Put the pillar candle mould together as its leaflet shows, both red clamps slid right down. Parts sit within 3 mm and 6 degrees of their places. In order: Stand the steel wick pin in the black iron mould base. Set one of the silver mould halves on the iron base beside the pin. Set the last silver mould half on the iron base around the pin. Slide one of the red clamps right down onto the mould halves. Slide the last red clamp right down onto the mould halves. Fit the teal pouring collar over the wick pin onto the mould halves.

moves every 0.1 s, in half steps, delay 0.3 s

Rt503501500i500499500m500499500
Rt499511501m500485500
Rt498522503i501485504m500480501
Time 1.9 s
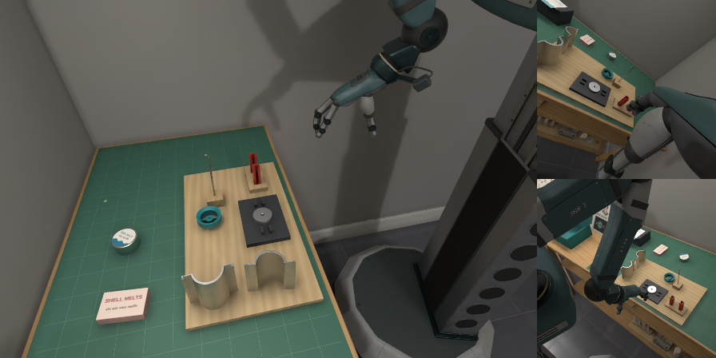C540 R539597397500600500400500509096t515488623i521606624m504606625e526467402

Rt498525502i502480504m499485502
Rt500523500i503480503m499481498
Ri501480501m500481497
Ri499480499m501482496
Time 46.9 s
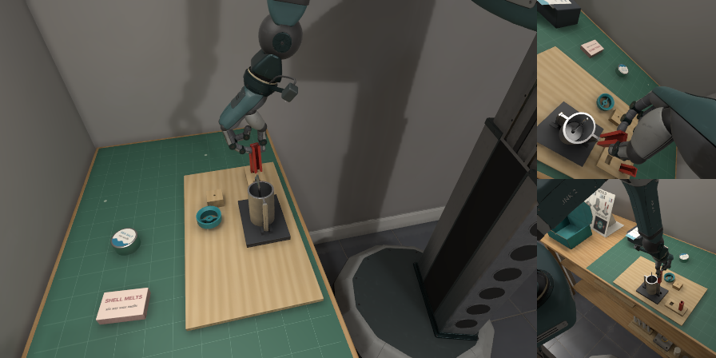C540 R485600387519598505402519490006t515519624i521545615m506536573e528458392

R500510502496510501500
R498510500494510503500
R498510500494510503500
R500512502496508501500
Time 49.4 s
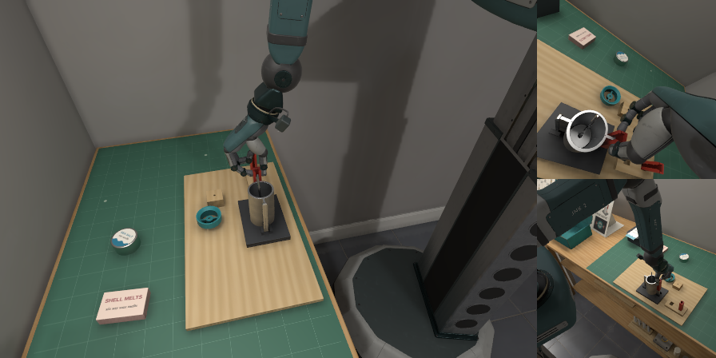C540 R485616386519598494402520505006t514520624i521545615m506536573e524473392

R500518500
R500510500500500500500
hold
hold
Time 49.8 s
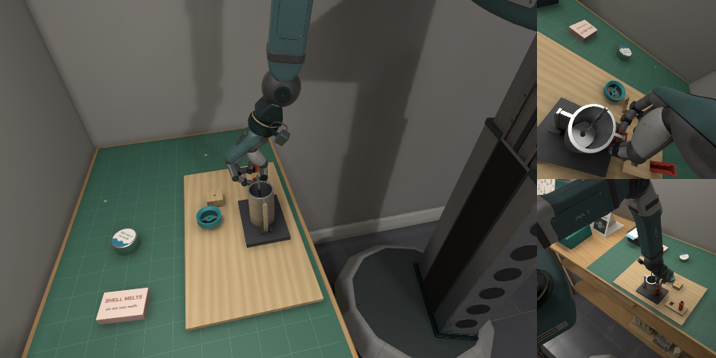C540 R485623386519598494402520506006t514520624i521545615m506536573e523480392

Rt508484500i500503503
Rt508480500
hold
Rt503487499i501502502
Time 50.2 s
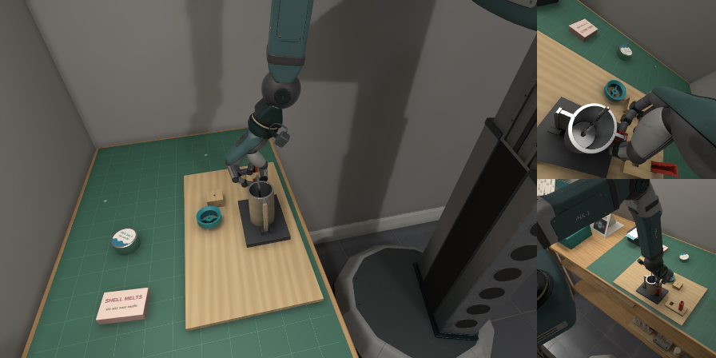C540 R485624386519598494402520506006t514519624i521545615m506536573e523481392

R500500500t498491499i500499501
Rt497497500i499497501
Rt497500500
Rt498503501i500499501
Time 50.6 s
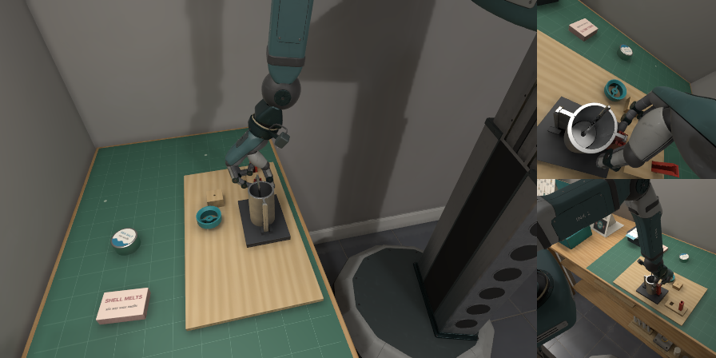C540 R485624386519598494402520506028t522499624i521548618m506536573e523481392

Rt499502500
hold
hold
R500496500
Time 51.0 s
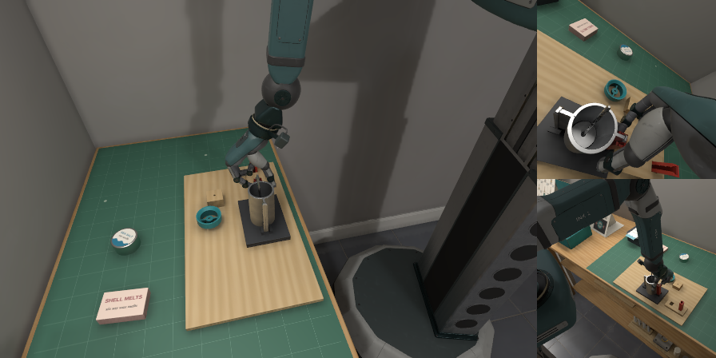C540 R485624386519598494402520506028t519498625i521546620m506536573e523481392

R498490500
R496474501
R495458505
R490452524504500497500
R486460549505500493500
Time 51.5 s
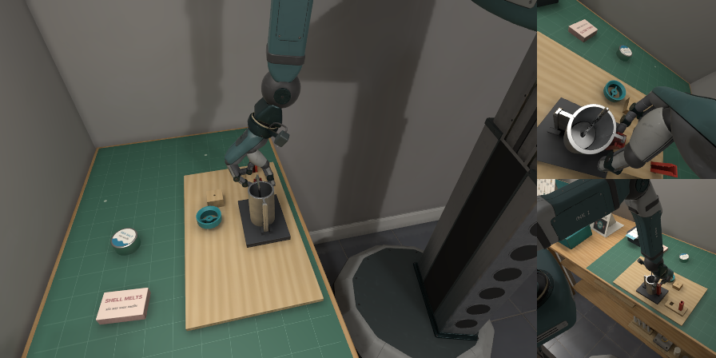C540 R485623386519598494402520506028t519498624i521546620m506536573e523480392

R482480582505506491500
R481500611505510491500
R483514621505512491500
R488518614505510491500
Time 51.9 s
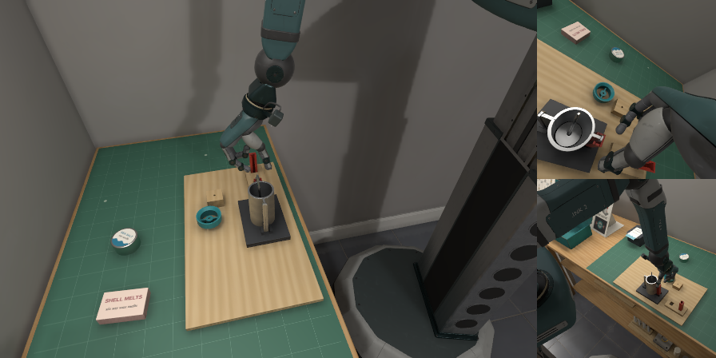C540 R483614393522597496403522507028t519498624i521546620m506536573e524473395

R493514587503506493500
R497508553503502495500
R500504524
hold
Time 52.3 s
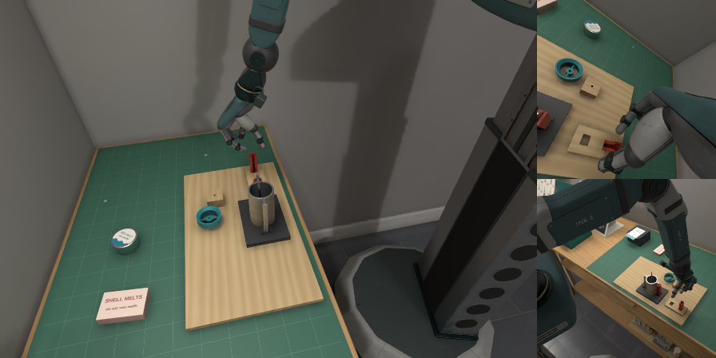C540 R480617416528596497405528515028t519498624i521546620m506536573e525476409

hold
hold
R496512501500502500500
R494526501498504500500
R494544501498504500500
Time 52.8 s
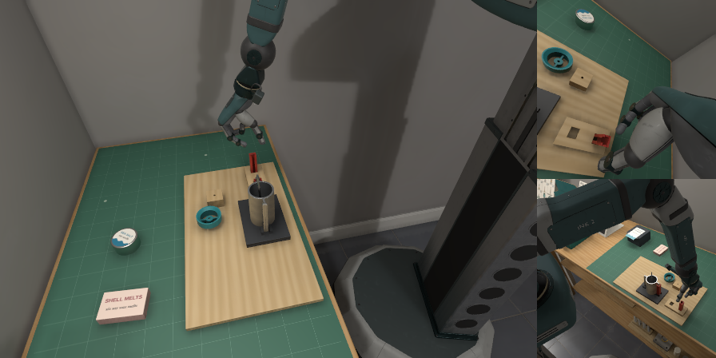C540 R480618420529596498406529515028t519498624i521546620m506536573e525477413

R496552501498504500500
R502544500
R506528499
R506516499
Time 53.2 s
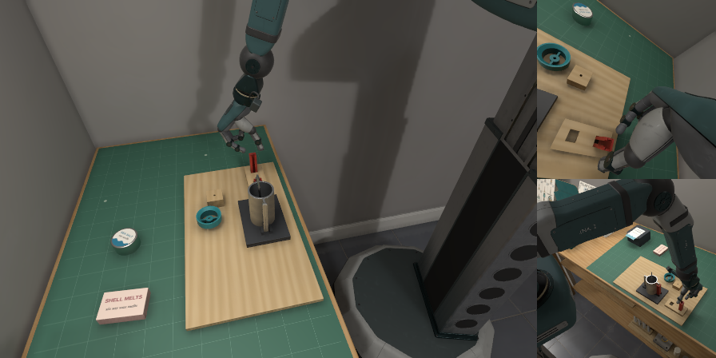C540 R479624420530595496406530517028t519498624i521546620m506536573e525482413

R504508499
hold
hold
hold
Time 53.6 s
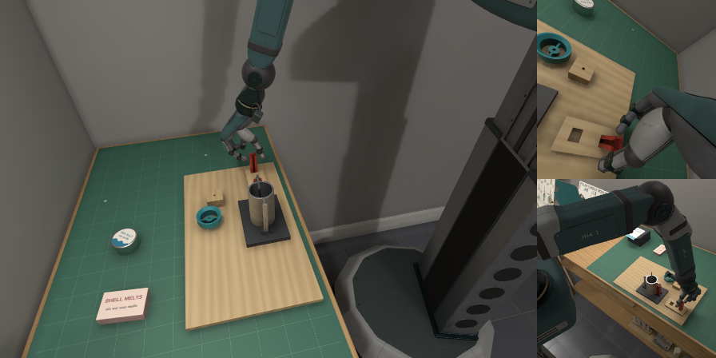C540 R480630420529596496406530518028t519498624i521546620m506536573e524489414

Rt500520501i499496497
Rt499523501
Rt500522500i499496497
Rt500518499i500497497
Rt501522496i500495496
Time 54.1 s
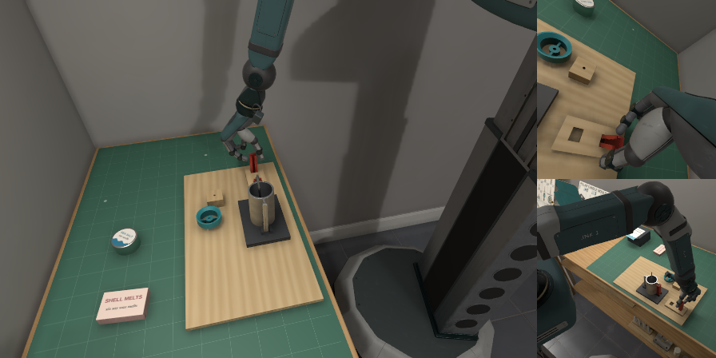C540 R480630420529596496406530518018t518507625i520544618m506536573e524489414

Rt501523496i500493495
Rt502524494i498490493
Rt504524494i498490494
Rt505523494
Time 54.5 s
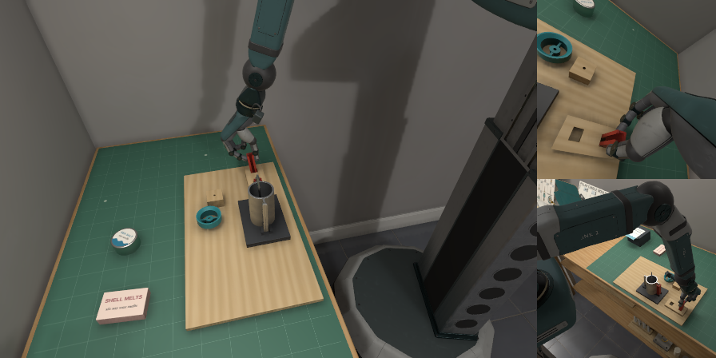C540 R480630420529595496406530518007t517519625i522546618m506536573e524489414

Rt506522495
hold
hold
R500500500
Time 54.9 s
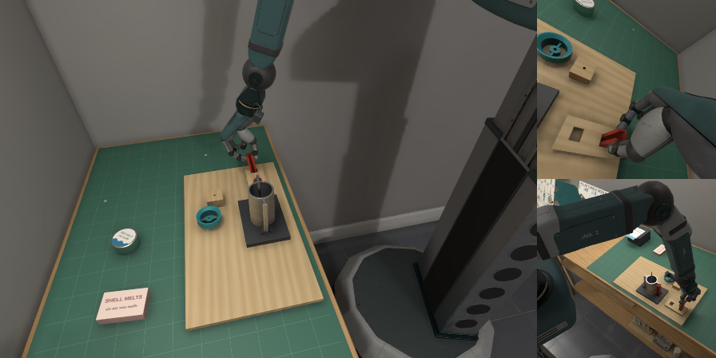C540 R480629420530595496406530518006t517521625i522547619m506536573e524489414

R500496500
R498484500
R500468500502496500500
R502456489505478495500
R508454476510456488500
R515458459517428481500
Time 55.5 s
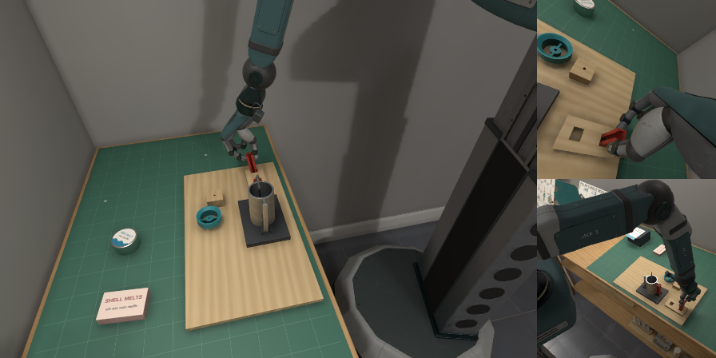C540 R480628420529595496406530518006t517521625i522547619m506536573e524488414

R522460443520404476500
R529462434520390474500
R538464428516386475500
R543468423514384475500
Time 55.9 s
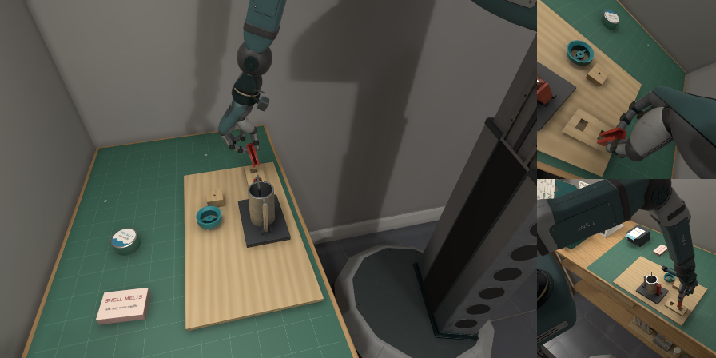C540 R482619416535593512407536492006t519521625i522547619m506536573e524479410

R545470423510382474500
R545470423508382474500
R544472427504382475500
R542474430501382473500
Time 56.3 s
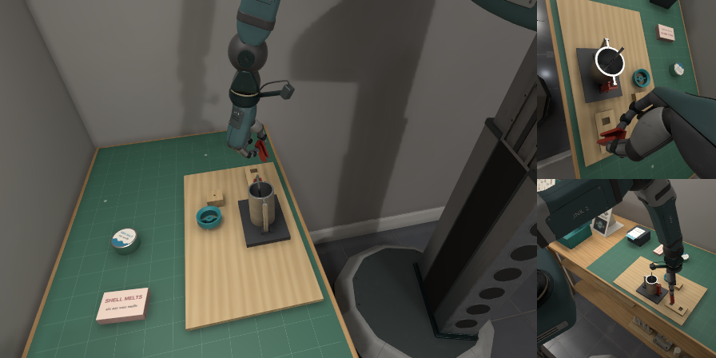C540 R488612403525584549446554436006t519521625i522547619m506536573e524471397

R538474430497384472500
R531476434495386472500
R524480439491390471500
R515482445489392470500
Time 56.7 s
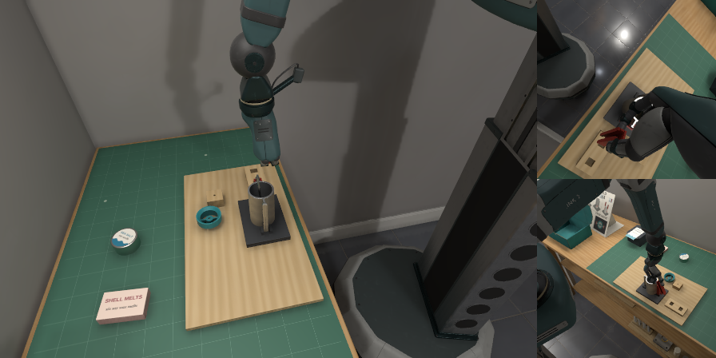C540 R496606389491580559520560422006t519521625i522547619m506536573e526466384

R503484447484396468500
R491488451482402467500
R484492456480412467500
R485496470484436476500
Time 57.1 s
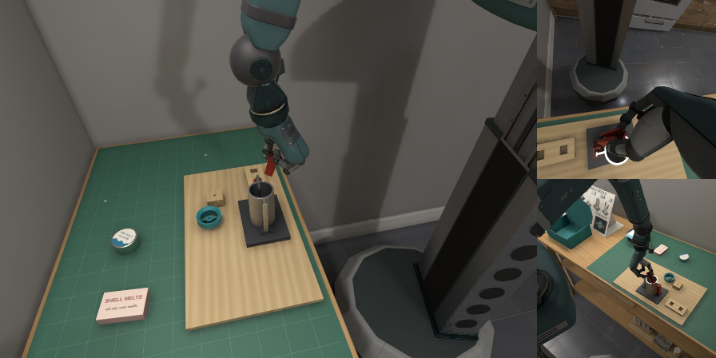C540 R500601374468587537580546462006t519521625i522547619m506536573e529463373

R489498484489462486500
R495498493495484493500
hold
hold
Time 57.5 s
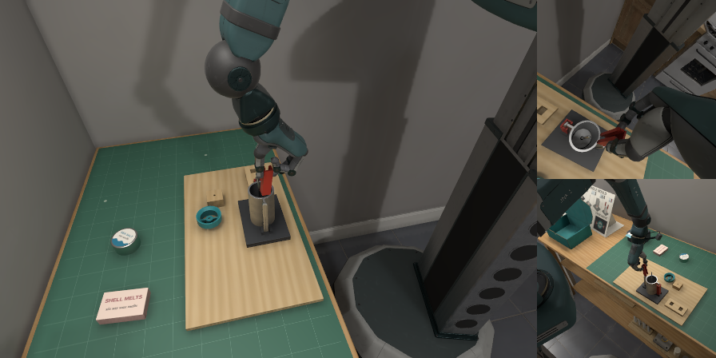C540 R498600364475597506596524513006t519521625i522547619m506536573e529467369

hold
R500502500
R500504500
R498506498502502498500
R497508496
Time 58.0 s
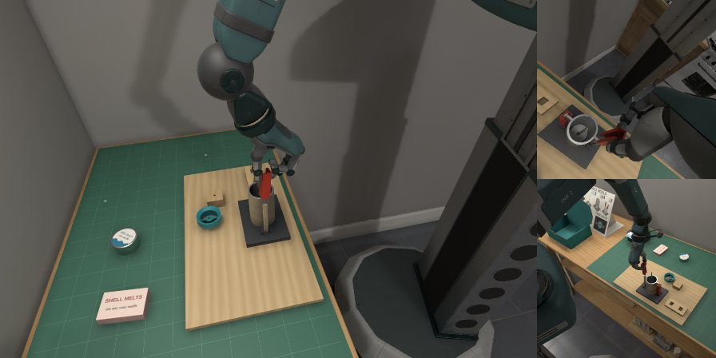C540 R498600363477597502596522520006t519521625i522547619m506536573e529469368

R497510494504502497500
R499510494504504497500
R497510494
R497510496502502500500
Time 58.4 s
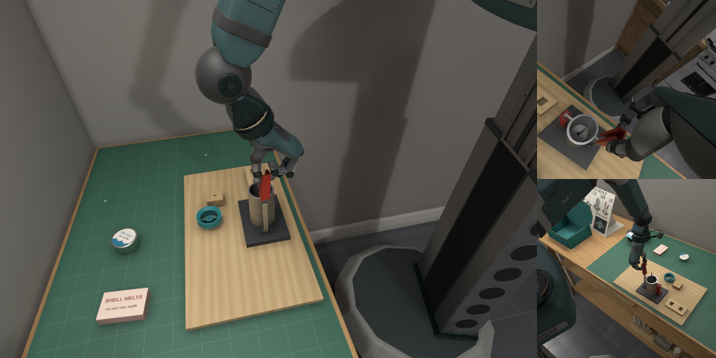C540 R497601363478598503596521519006t519521625i522547619m506536573e529471368

R500510498502502500500
R500510500
R500510500
R500510500
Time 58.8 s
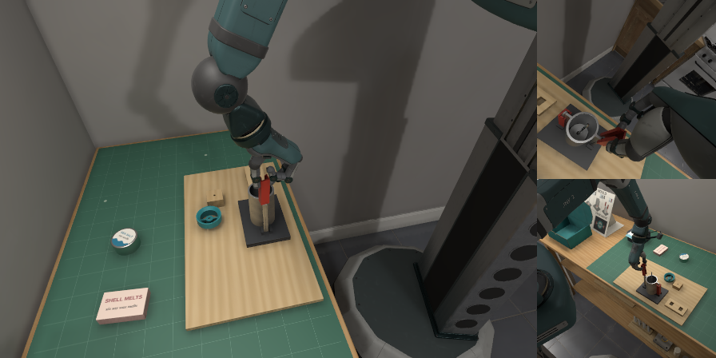C540 R497603362480598505597519517006t519521625i522547619m506536573e528474367

R500512500
R500512500
R500510502
R500508502
